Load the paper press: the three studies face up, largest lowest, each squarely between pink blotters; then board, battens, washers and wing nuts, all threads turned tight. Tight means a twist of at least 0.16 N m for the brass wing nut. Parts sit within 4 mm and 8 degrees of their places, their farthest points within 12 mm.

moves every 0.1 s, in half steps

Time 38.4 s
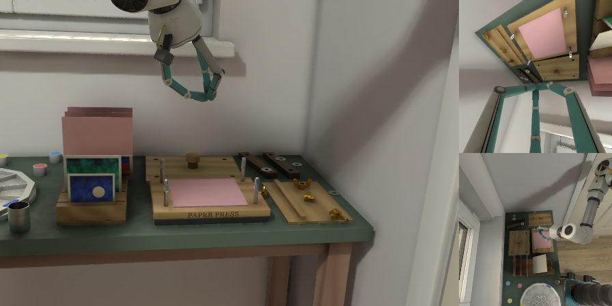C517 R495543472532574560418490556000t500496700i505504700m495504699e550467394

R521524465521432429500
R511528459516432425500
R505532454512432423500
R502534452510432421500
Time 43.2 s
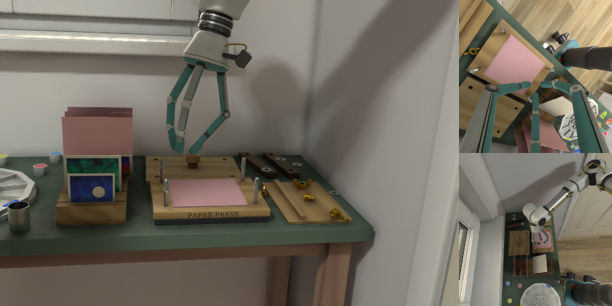C517 R484566469475593474409468474023t500482700i516509700m485509700e544465411

R482506529458538549500
R480508525458538549500
R478512522458538549500
R475516518458538549500e446554548
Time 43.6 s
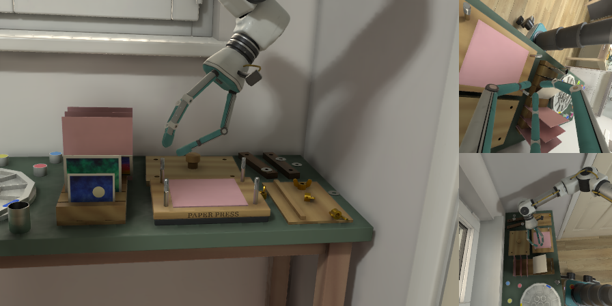C517 R478567473443573462420440506023t500482700i516509700m485509700e538471418

R471524510456540547500
R466534502457540545500
R461544489461540539500
R457550479465538534500
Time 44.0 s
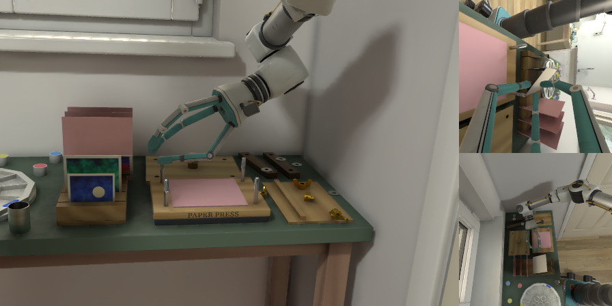C517 R471571473418545464443428539023t500482700i516509700m485509700e528482424

R464542477472530524500
R473530480481520517500
R483516489489512507500
hold
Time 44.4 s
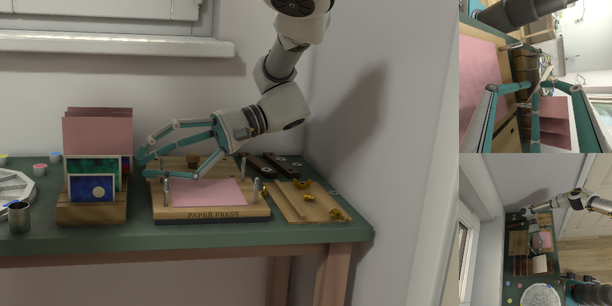C517 R466576471411533470456428554023t500482700i516509700m485509700e522491424

hold
hold
R492494497
R486492497500500498500
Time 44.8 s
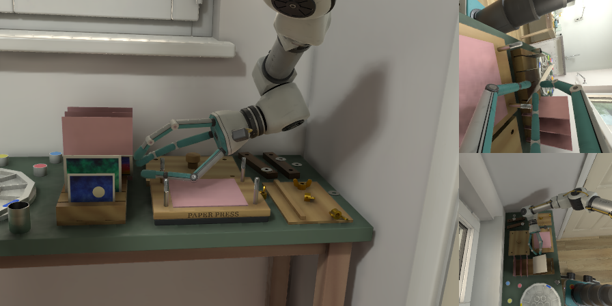C517 R466576471410533470456428554023t500482700i516509700m485509700e522491423

R480492495500502496500
R476492494498502494500
R474494494
R474496496
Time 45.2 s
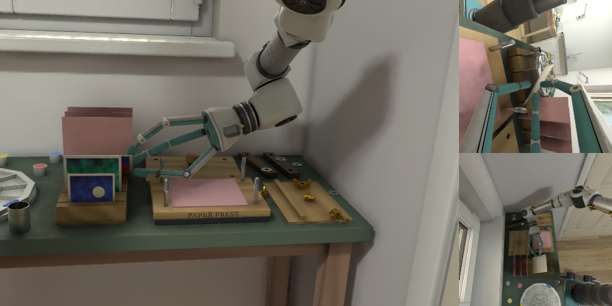C517 R462575470411535471454430555023t500482700i516509700m485509700e525490421

R478498496
R484498497
hold
hold
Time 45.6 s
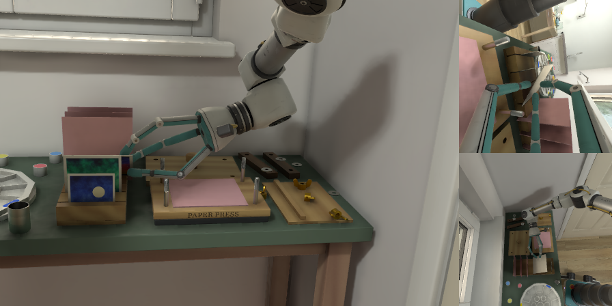C517 R460575470411535471454430555023t500482700i516509700m485509700e525490421

hold
Rt500504500i497498500m503498500
Rt500506500i495497500m505497500
R498498496t500506500
Rt500506500i495497500m505497500
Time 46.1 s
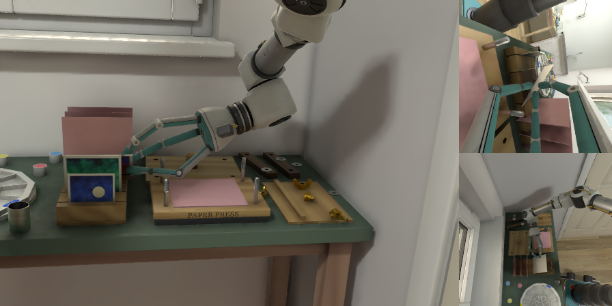C517 R460575470411535471454430555013t500487700i511507700m489506700e525490421

Rt500506500i495497500m505497500
Rt500506500i495497500m505497500
Rt500506500i495497500m505497500
Rt500501499i495496499m505497499
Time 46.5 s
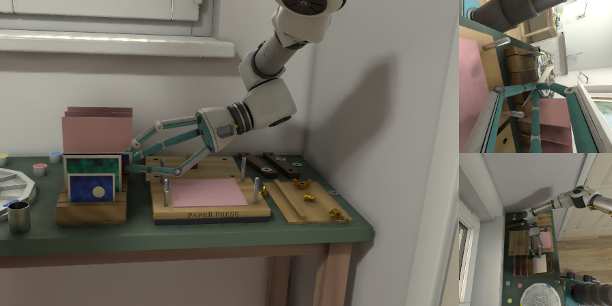C517 R460575470411535471454430555002t500492701i506505700m494504700e525490421

Rt500506497i494496497m506496497
Rt500508496i493495496m507495496
hold
hold
hold
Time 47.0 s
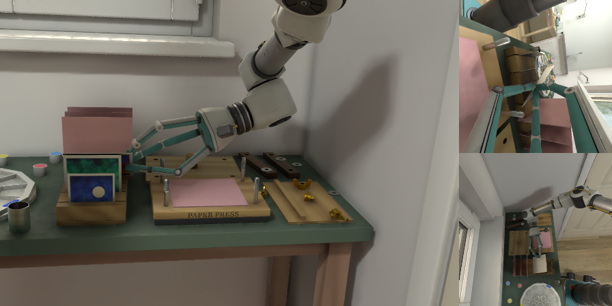C517 R460575470411535471454430555000t500492700i505504699m495504699e525490421

R498498498
hold
R498500496
hold
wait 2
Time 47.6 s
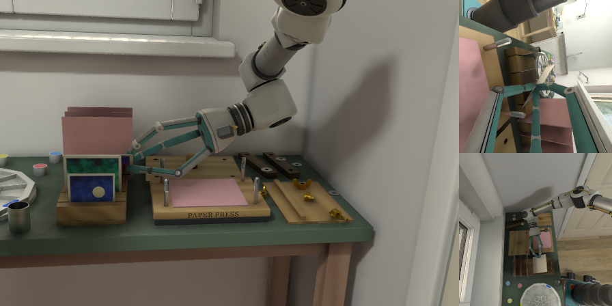C517 R460576470411535471454430555000t500492700i505504699m495504699e525490421

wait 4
R498498496
Re500496506
hold
hold
hold
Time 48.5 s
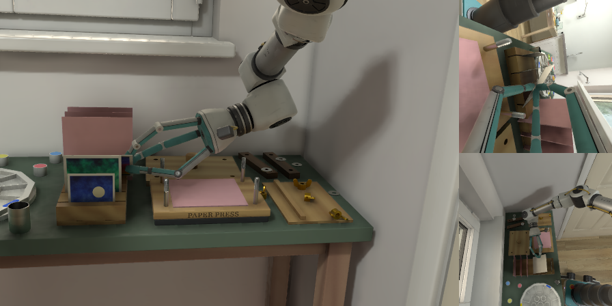C517 R460576470411535471454430555000t500493700i504504699m495504699e526489421

hold
R500496496
R500492496
R500486496500502502500
R498480496502504504500
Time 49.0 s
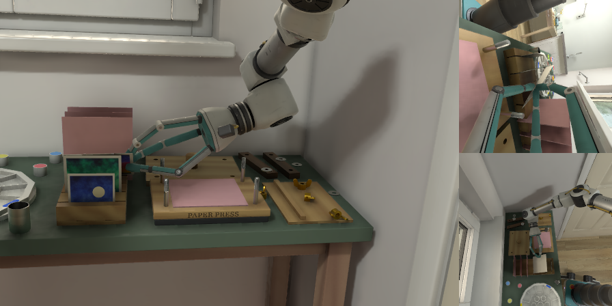C517 R460575469411534471455430555000t500493700i505504699m495504699e526489421

R500480496501510512500
R500480496501516520500t500507498
R500484494500520524500e498534466
R501486492500522526500e495542460
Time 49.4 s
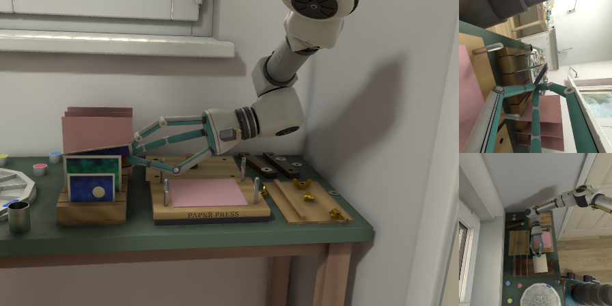C517 R460571469405524480468425558000t500494699i505504699m495504699e528491417

R501486492500522526500e491546457
R500488494500520526500e487542463
R498490496501516520500e488536471
R498492496499512514500e489526479
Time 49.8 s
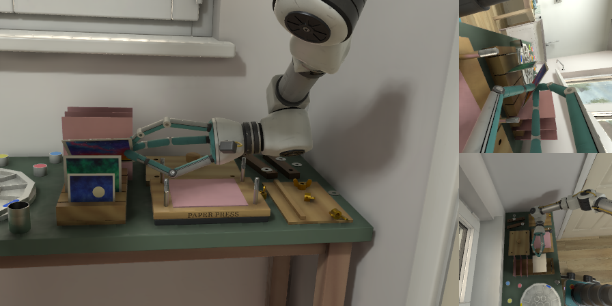C517 R460569470401511490485422561000t500494699i505504699m495504699e527498409

R496494496499506508500e493516489
hold
hold
R498496500
hold
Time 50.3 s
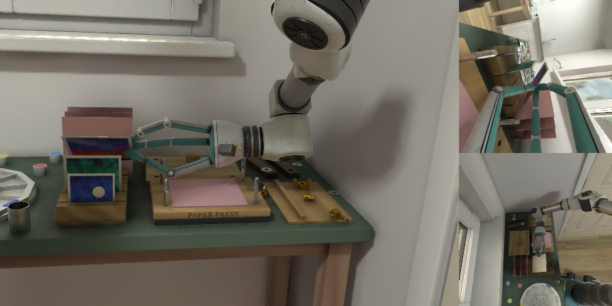C517 R460568469401508492489422562000t500494699i505504699m495504699e527499408

R498496498
R500492498502500496500
R504484498507498490500
R512470499515496481500e536472471
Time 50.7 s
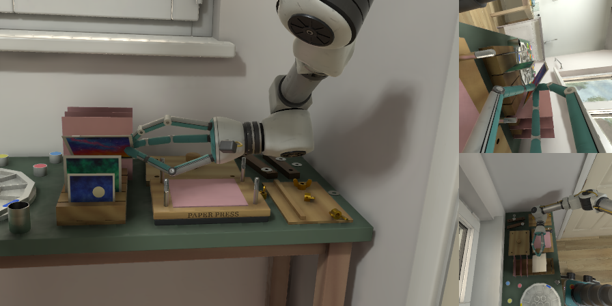C517 R461567470401512492486421560000t500494699i505504699m495504699e528498407

R522452500524494470500e557450456
R530436498533494460500e576422447
R534426498537492455500
R534424498540492451500
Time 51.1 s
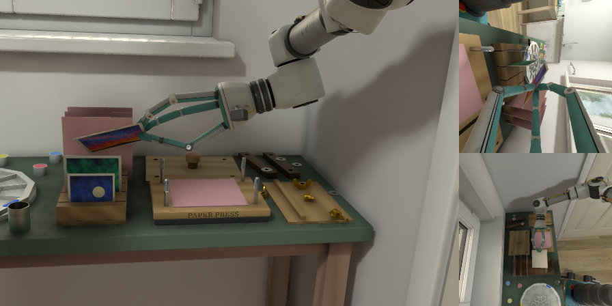C517 R466559470407536492465417543000t500494699i505504699m495504699e540486399

R532422498540490451500
R530426496540490451500
R528430496542490451500
R526438496542490451500
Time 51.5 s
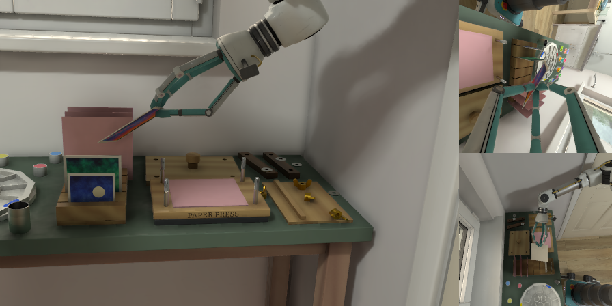C517 R473549470422563499439424521000t500494699i505504699m495504699e551468390

R524444496542488451500
R520454497540488451500
R518464499540488451500
R514474499540488451500
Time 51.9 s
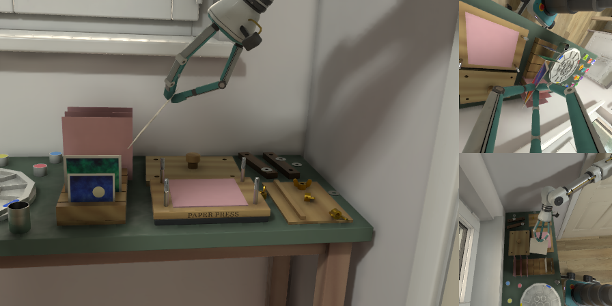C517 R479543471443581512418443499000t500494699i505504699m495504699e555456383

R512484501542486451500
R508496501542486451500
R506506502542484449500
R504516502542484449500
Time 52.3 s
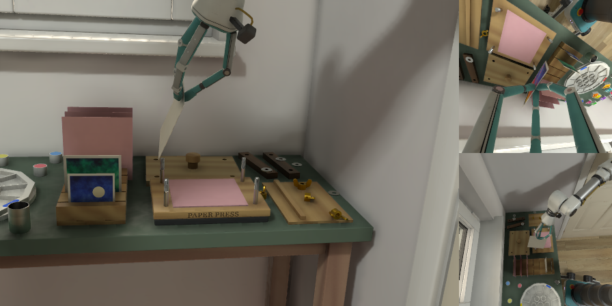C517 R483544472467590529406472481000t500494699i505504699m495504699e556453379

R502524504542482449500
R500530500542478449500
R500532496544474449500
R505532488544472449500
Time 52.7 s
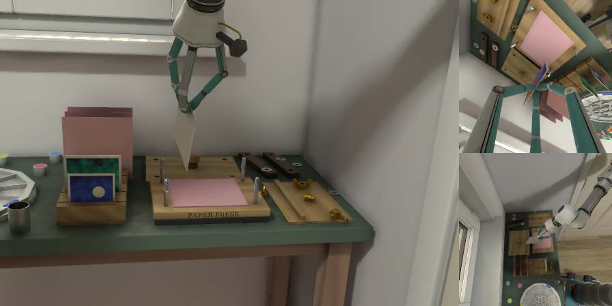C517 R485549474489587548406507465000t500494699i505504699m495504699e555459378

R507530482544468449500
R512530477544464449500
R514528471544458449500
R517528465542454451500
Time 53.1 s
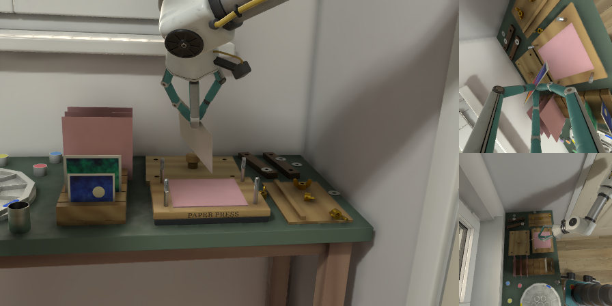C517 R489554471500574568423544453000t500494699i505504699m495504699e554464374

R519526457540452451500
R521526453538450451500
R524524450538446451500
R524524448536444450500
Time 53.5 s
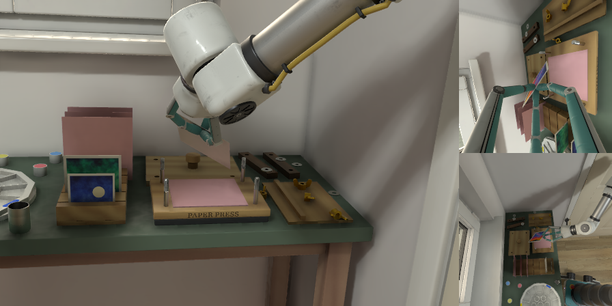C517 R493558465497557582456573448000t500494699i505504699m495504699e555462370

R526522448536444450500
R524522448534444452500
R526520450531446454500
R523518458527452462500
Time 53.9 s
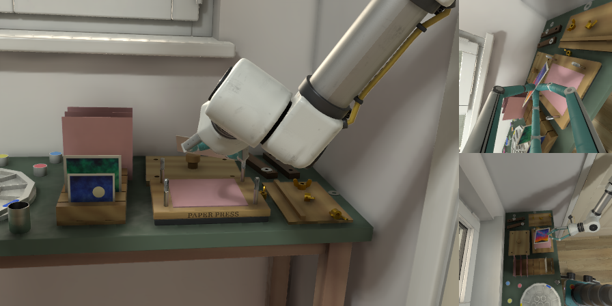C517 R497561457483542589495590456000t500494699i505504699m495504699e555458368

R516512467520464471500
R508508478513478481500
R501502490507488490500
hold
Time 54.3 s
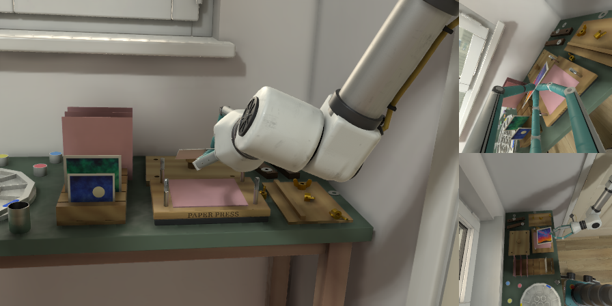C517 R499562453476538589510593464000t500494699i505504699m495504699e556458368

hold
hold
hold
hold
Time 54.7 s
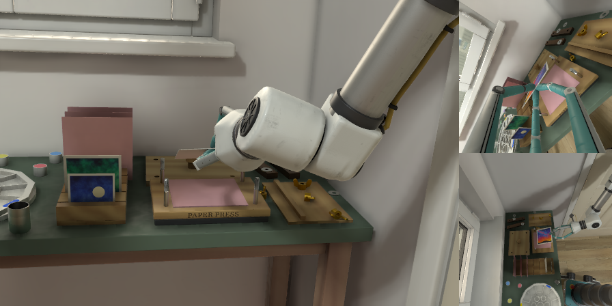C517 R498562453475537589510593464000t500494699i505504699m495504699e556457368

hold
R498496500
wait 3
R496504502
R496514506
R495528514500498500500
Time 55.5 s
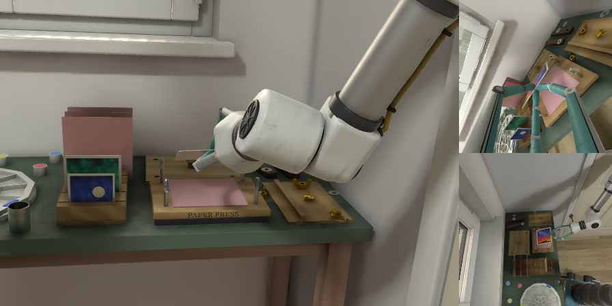C517 R498563454475537589510593464000t500494699i505504699m495504699e555458368

R495542518
R497548520500496498500
R497550518
R497544508
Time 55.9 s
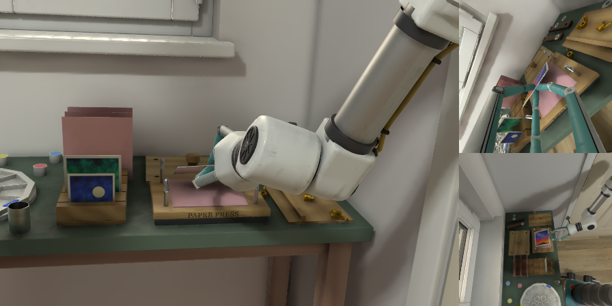C517 R498572457473537589511593464000t500494699i505504699m495504699e554466369

R498538498500500500500
R501532490
R501532486e493522508
R501532488
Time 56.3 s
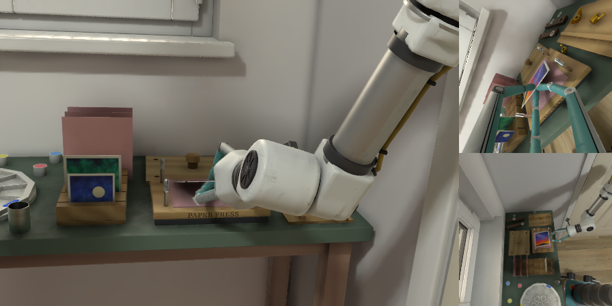C517 R498578456473537589511593464000t500494699i504504699m495504699e552471369

R501530490
R498522494
R498514496t500505498i496497498m504497498
Rt500502499i499499499m501499499
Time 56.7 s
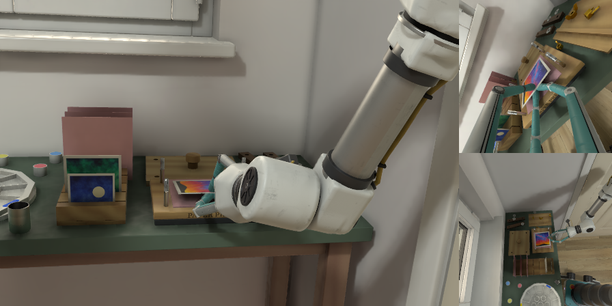C517 R498582455473537589511593465000t500494699i505504699m495504699e551475370

R498502498t500499500i501500500m499500500
Rt500498500i501500500m499500500
Rt500498500i502500500m498500500
Rt500498500i502501500m498501500
Rt500496500i504502500m496502500
hold
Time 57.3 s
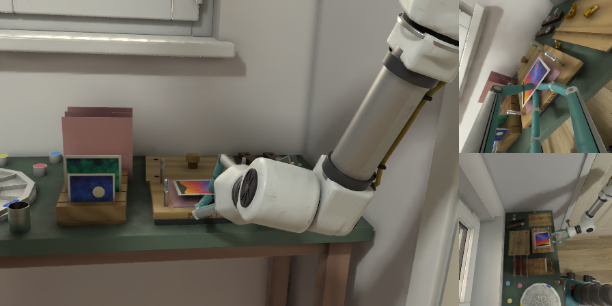C517 R498583455473537589511593464007t500490699i508506699m492506699e551475370

Rm498501500
Rm499500500
Ri501499500
R498496500
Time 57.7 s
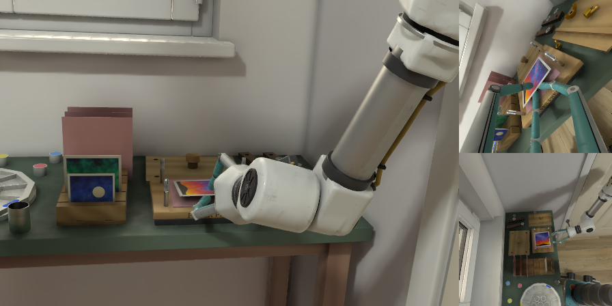C517 R498583455473537589511593464012t500488699i510507699m490507699e551475370

hold
R498494500
R498494500498500500500
R498492502488500495500
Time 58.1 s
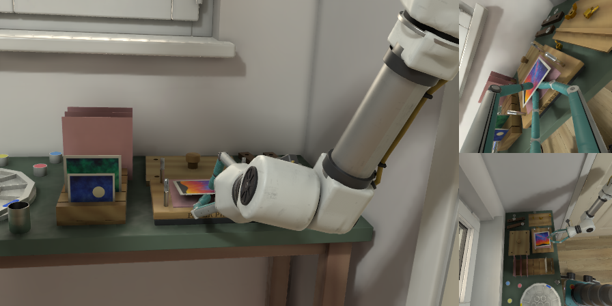C517 R498582455473538589511593464012t500488699i510506699m490506699e551475370

R498492502477500492500
R498490504467500490500
R496488504463500489500
R496488504463500489500
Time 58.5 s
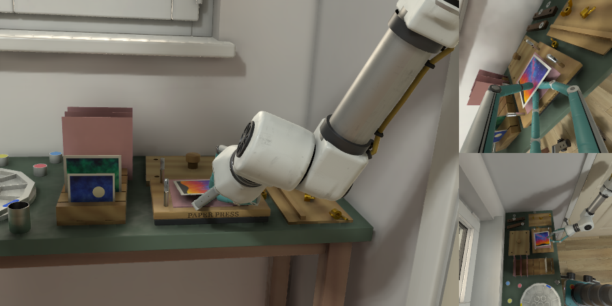C517 R499582456477556580516583447012t500488699i511506699m490506699e553467370

R494490502465498489500
R494492496476498494500
R497494490488500497500
R501494484
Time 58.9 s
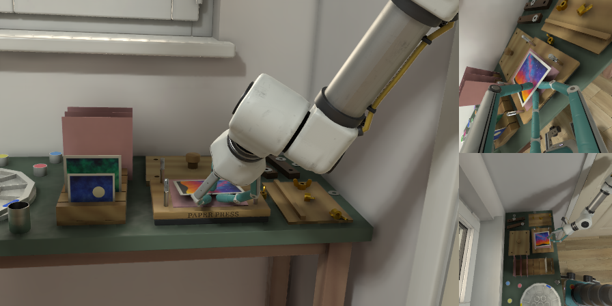C517 R499582454478567571519575436012t500488699i511506699m490506699e555462370

R504494478
R504488476
R502486474
R501488482
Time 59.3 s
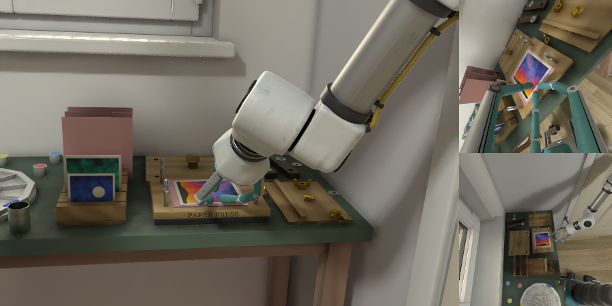C517 R500581451479567571519575436012t500488699i511506699m490506699e555459369

hold
R498496496
hold
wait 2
R496488500500508506500t500497500i503502500m497501500
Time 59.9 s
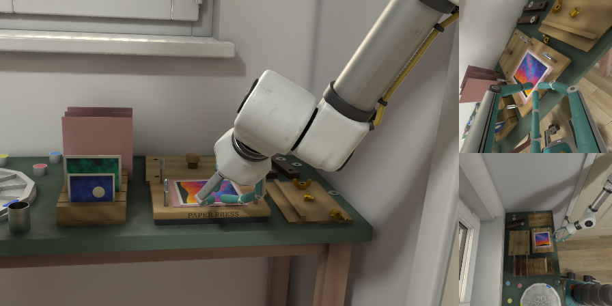C517 R500580450479567571519575436012t500488699i511506699m490506699e556458369

R494478500501520516500t500494500i505503500m495503500
R492460499504542532500i505503500
R490446503504560548500
R490444521504576560500
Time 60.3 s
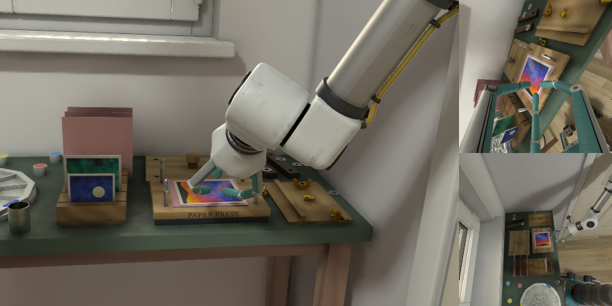C517 R500575450483563576494576436023t500482699i516509699m485509699e556456368

R487452543503582568500
R483462563503586572500
R481470573501586574500
R478470579499586574500
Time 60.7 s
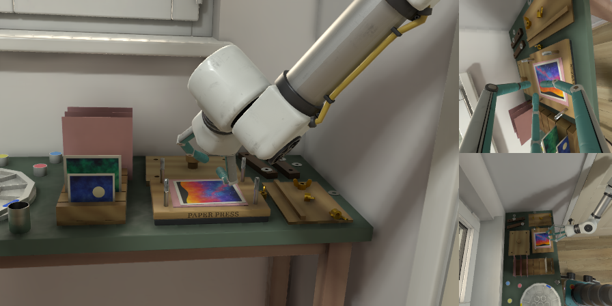C517 R499568460497558581435561454024t500482699i516509699m485509699e555462369

R472470576495586574500
R467466574493586574500
R463464569491584574500e478562532
R457460563487582573500
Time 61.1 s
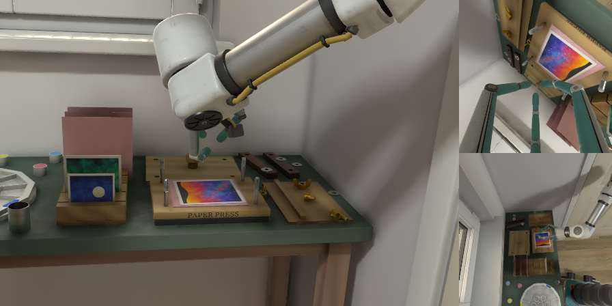C517 R496563471510562578404527490024t500482699i516509699m485509699e551474372

R450456558483582571500
R436456553477580568500
R422456546473580564500
R407458541468578558500
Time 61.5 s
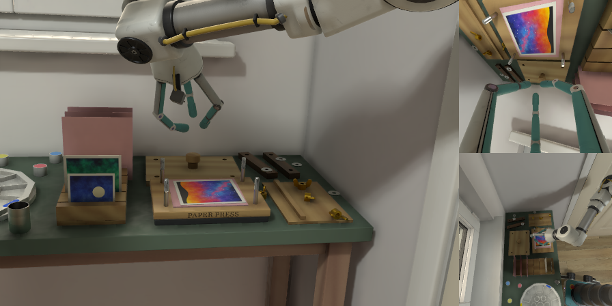C517 R487557481516575564408488537024t500482699i516509699m485509699e544487383

R391462536462576551500
R375464533457572543500e380590638
R366466528451568539500e365570649
R358466524447566534500e374530655
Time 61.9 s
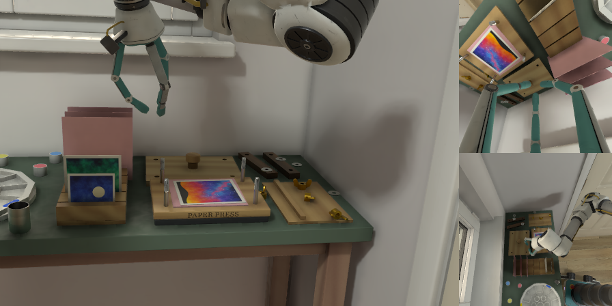C517 R466552486513593534445478581024t500482699i516509699m485509699e524504405

R360470522448562532500e397488649
R380488517456554527500e431462619
R409508511466542522500e462458581
R448522504479526512500e487470543
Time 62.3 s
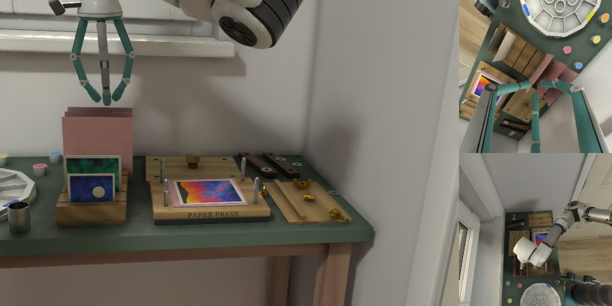C517 R444550488503600504478497597024t500482699i516509699m485509699e509501427

R476524500e505480518
R492516497
hold
hold
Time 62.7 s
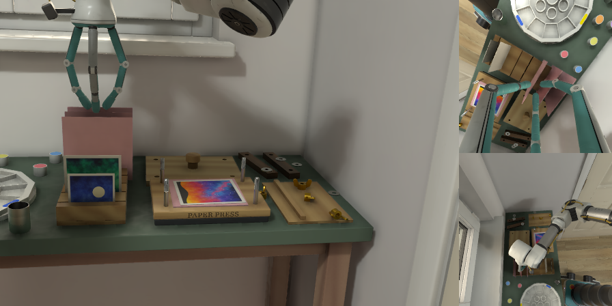C517 R441554488501600500483500599024t500482699i516509699m485509699e509498430

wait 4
R498498498
hold
hold
R498502498e508494499
R498508498e512488499
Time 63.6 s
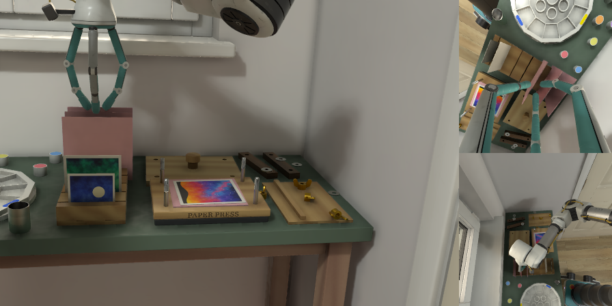C517 R441554488500600500483500598024t500482699i516509699m485509699e509498430

R498516498e516486499
R500522496e514488499
R498524496e512494495
R498522496
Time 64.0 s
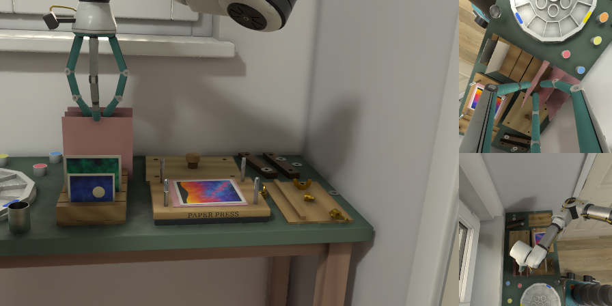C517 R441558488501600500483500599024t500482699i516509699m485509699e511496430

R498516496
R498512494
hold
hold
